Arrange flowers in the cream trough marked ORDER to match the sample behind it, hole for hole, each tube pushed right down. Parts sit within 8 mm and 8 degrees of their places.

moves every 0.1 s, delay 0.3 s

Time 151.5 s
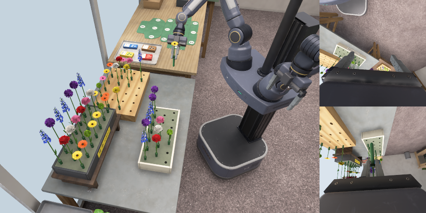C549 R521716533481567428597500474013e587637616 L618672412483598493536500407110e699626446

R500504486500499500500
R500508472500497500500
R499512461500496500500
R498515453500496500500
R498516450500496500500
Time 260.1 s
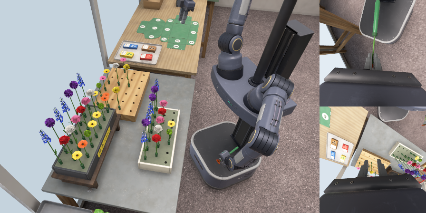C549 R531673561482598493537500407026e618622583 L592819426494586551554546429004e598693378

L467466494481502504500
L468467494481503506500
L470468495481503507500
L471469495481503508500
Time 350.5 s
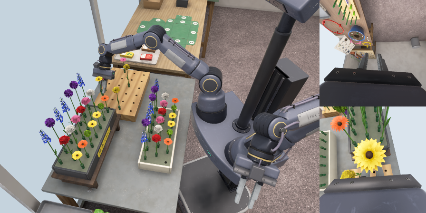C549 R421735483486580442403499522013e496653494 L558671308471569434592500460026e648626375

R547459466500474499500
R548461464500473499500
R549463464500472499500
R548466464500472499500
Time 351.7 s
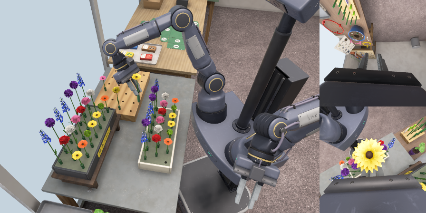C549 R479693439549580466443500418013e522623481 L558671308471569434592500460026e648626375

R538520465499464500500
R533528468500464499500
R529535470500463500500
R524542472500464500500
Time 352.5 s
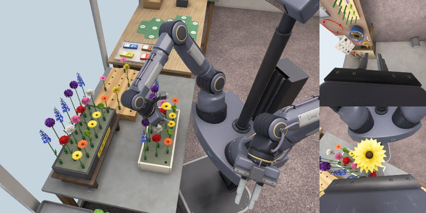C549 R509708409554580525542500409013e512628456 L558671308471569434592500460026e648626375

R497564491499468501500e488537457
R494561494500473501500
R493555497499479500500
R495539499499487500500
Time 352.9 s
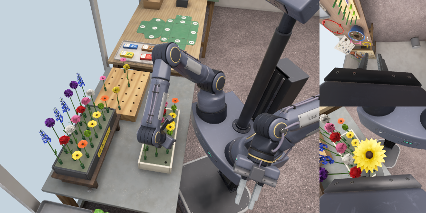C549 R512732402536580549580500441013e505641436 L558671308471569434592500460026e648626375

R497526501499493501500
R499511500
hold
hold
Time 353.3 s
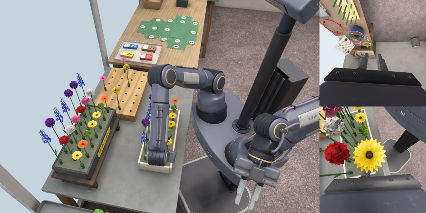C549 R509754400520579557595499468013e502654423 L558671308471569434591500460026e648626375

hold
hold
hold
R500500502
hold
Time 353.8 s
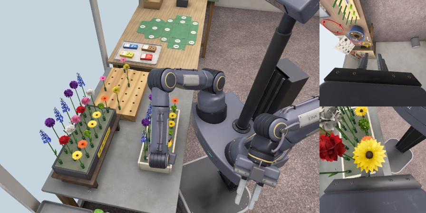C549 R509757399518580557595500470013e502656422 L558671308471569434592500460026e648626375

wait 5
R500503500
R500506500501500499500
R500508500
R500508500
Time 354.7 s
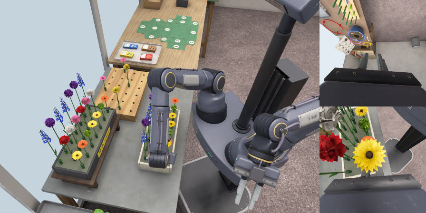C549 R509757400518580557595500470013e502656422 L558671308471569434591500460026e648626375

R500511501
R501514501
R501511501
hold
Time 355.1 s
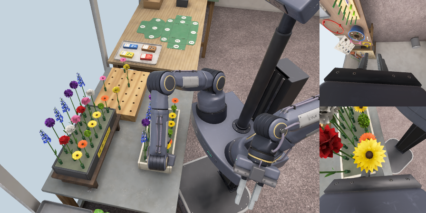C549 R508760399519579558595500470013e501658420 L558671308471569434591500460026e648626375

hold
hold
R501508501
R501517500
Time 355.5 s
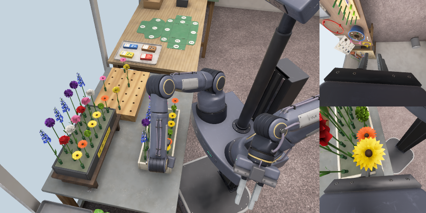C549 R508764399519579558595500470013e501661419 L558671308471569434591500460026e648626375

R501522500
R501520500
R500515501
R500509501499500500512
hold
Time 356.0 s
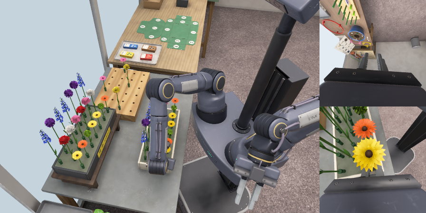C549 R509770399519579558595500470013e500665417 L558671308471569434591500460026e648626375

hold
hold
hold
hold
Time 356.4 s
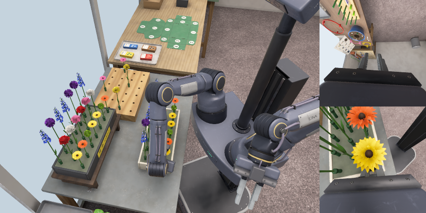C549 R508775399519579558595499470023e500668416 L558671308471569434591500460026e648626375

hold
hold
hold
R500495498
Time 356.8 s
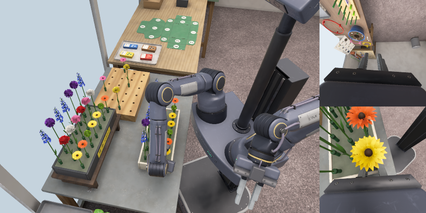C549 R508775399519580558595499470025e500668416 L558671308471569434591500460026e648626375

R499489494
R496480486
R494471480
R493463475e506490498
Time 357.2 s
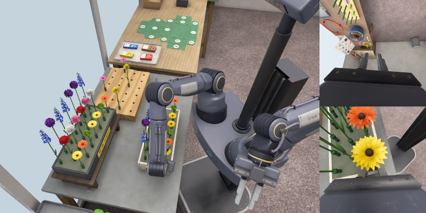C549 R508774399519580558595499470025e500668416 L558671308471569434591500460026e648626375

R493460475499500501500
R493455479498500502500
R496452486496499503500
R499450492495499503500
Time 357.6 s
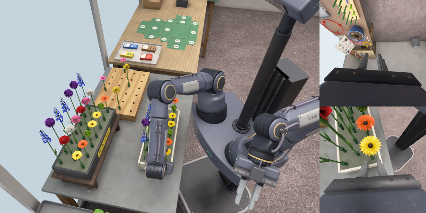C549 R506763391519580558595499470025e502664415 L558671308471569434591500460026e648626375

R499449495495500502500
R499454497500500499500
R499460497504501498500
R500472498506501497500
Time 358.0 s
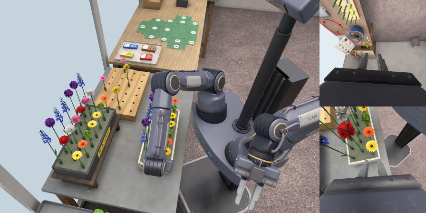C549 R504744384515583554596501471025e506654418 L558671308471569434592500460026e648626375

R500484499505500498500
R500494501
R500498501
hold
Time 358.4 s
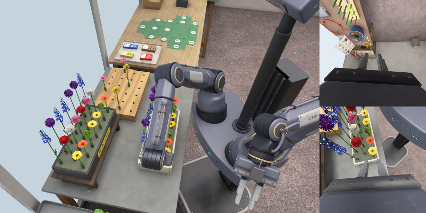C549 R503728382517581556595500470025e509649420 L558671308471569434592500460026e648626375

hold
hold
hold
hold
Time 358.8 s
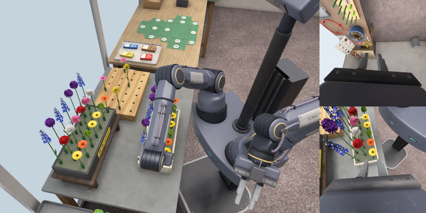C549 R503726382518580558595500470025e509649418 L558671308471569434591500460026e648626375

hold
hold
hold
hold
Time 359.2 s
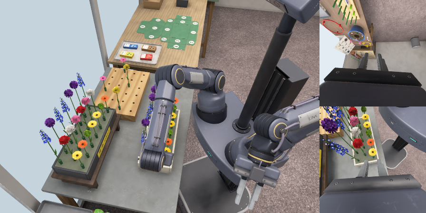C549 R503726382518580558595500470025e509649418 L558671308471569434591500460026e648626375

hold
hold
hold
hold
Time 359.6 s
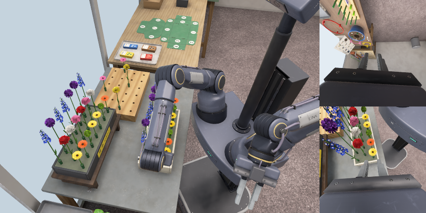C549 R503726382518580558595500470025e509649418 L558671308471569434591500460026e648626375

done
